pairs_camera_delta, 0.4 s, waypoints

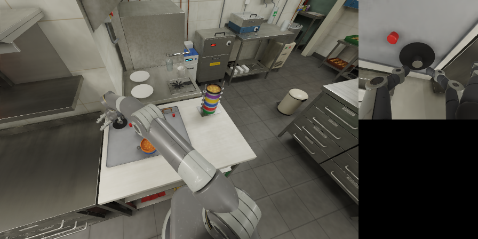R -455 -3 1004, -26 37 89, -81 41 -41, 40, tips 0 -34 176, 30 124 157, 0 30 178, -30 125 157. Base. Camera 1689, 0 -64 -77

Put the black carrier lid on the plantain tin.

position x=+1 y=+17 z=+21 grip=-12 thumb thumb_x=+0 thumb_y=+6 thumb_z=+0 index index_x=+0 index_y=+1 index_z=+0 middle middle_x=+0 middle_y=-8 middle_z=+0 ring ring_x=+0 ring_y=+0 ring_z=+0 | base forward=+0 left=+0 turn_left=+0.0
